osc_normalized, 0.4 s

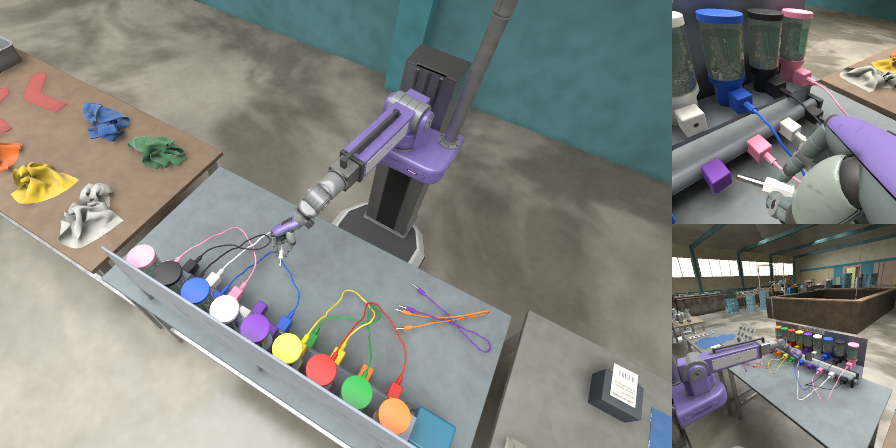R 730 -93 209, 44 28 -85, 49 -87 -3, 0, tips 15 40 121, 16 63 122, 7 32 70, -8 28 64, -17 31 56. Base. Camera 1188 343 1309, -50 -26 -83, -54 84 6

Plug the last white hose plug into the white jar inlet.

[0.481, 0.056, -0.135, -0.032, 0.014, -0.559, 0.99, 0.000, 0.000, 0.000, 0.000, 0.000, 0.000, 0.000, 0.000, 0.000, 0.000, 0.000, 0.000, 0.000, 0.000, 0.000, 0.000, 0.000, 0.000]
